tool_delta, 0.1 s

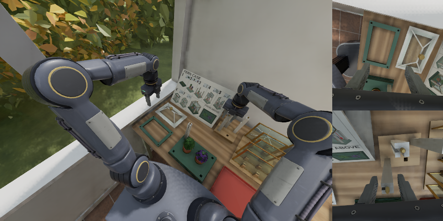R 381 559 399, 0 100 0, 75 0 -66, 38. L -73 455 452, 0 100 0, 58 0 81, 68. Base. Camera 740, 0 77 63, 100 0 0

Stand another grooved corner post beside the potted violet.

R500500514500500500500 L500500500500500500500 B500500500
